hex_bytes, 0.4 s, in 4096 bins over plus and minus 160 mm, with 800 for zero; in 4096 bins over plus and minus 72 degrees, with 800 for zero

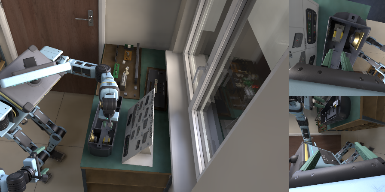R -350 1228 604, 25 52 81, 17 80 -57, 110. L -56 1294 879, -3 100 0, -100 -3 9, 27. Base. Camera 1461, 10 75 66, 99 -13 0

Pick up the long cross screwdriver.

8008008008008008000002998307F87BF7FE7F4B35800800800
